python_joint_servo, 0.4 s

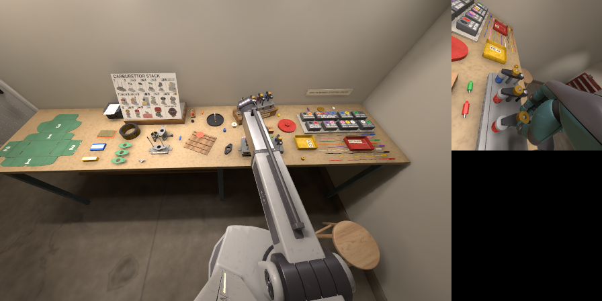R joints -27 87 209 -29 -111 127, 649 204 976, 0 0 -100, -25 -97 0, 17, tips 15 29 122, 23 61 122, 6 61 122, -8 29 64, -17 31 56. Torso joints 709. Base. Camera 22 197 1678, 54 19 -82, 34 -94 0
arm.servo_j([-0.472, 1.524, 0.209, -0.500, -1.942, 2.209])
arm.gripper.move(0.017)
arm.move_thumb(0.015, 0.029, 0.122)
arm.move_index(0.023, 0.061, 0.122)
arm.move_middle(0.006, 0.061, 0.122)
arm.move_ring(-0.008, 0.029, 0.064)
arm.move_little(-0.017, 0.031, 0.056)
torso.move(0.709)
base.move(0.000, 0.000, 0.000)

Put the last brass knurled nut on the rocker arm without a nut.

arm.servo_j([-0.477, 1.527, 0.206, -0.513, -1.931, 2.175])
arm.gripper.move(0.019)
arm.move_thumb(0.015, 0.028, 0.122)
arm.move_index(0.023, 0.062, 0.123)
arm.move_middle(0.006, 0.062, 0.122)
arm.move_ring(-0.009, 0.029, 0.064)
arm.move_little(-0.018, 0.031, 0.056)
